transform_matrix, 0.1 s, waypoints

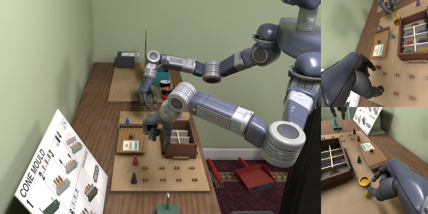R 552 -213 84, -35 35 -87, 71 71 0, 6, tips 15 32 125, 16 61 125, 6 43 75, -10 40 66, -21 39 60. L 539 191 147, 0 0 -100, -58 82 0, 29, tips 15 -15 125, 15 -76 125, 6 -43 74, -10 -40 66, -22 -39 60. Base. Camera 602 1225 755, -5 -91 -42, -100 4 4
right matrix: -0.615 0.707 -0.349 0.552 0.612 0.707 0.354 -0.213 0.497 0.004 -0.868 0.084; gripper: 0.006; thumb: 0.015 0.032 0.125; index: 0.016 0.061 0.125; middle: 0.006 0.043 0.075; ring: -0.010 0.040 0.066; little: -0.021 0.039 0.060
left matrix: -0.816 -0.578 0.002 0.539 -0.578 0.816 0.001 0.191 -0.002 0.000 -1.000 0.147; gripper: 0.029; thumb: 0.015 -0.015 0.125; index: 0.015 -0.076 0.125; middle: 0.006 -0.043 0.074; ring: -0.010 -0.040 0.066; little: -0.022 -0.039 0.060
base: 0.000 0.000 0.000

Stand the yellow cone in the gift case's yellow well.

right matrix: -0.614 0.708 -0.349 0.540 0.617 0.706 0.348 -0.216 0.492 -0.002 -0.870 0.080; gripper: 0.007; index: 0.016 0.062 0.125
left matrix: -0.815 -0.580 0.005 0.539 -0.580 0.815 0.005 0.192 -0.007 0.001 -1.000 0.147; gripper: 0.016; thumb: 0.015 -0.024 0.125; index: 0.015 -0.064 0.125; ring: -0.010 -0.040 0.065; little: -0.021 -0.039 0.059
